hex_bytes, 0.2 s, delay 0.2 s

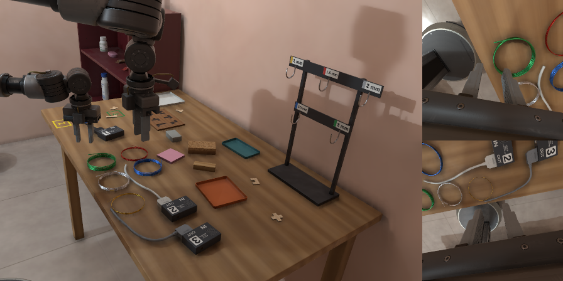R -153 420 834, 0 100 0, 59 0 -81, 32. L -396 582 1084, 0 100 0, 100 0 1, 32. Base. Camera 1462, 3 46 89, 100 -7 0

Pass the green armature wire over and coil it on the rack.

800800800800800800B5580E81295A7EE7EA7E5B4C800800800
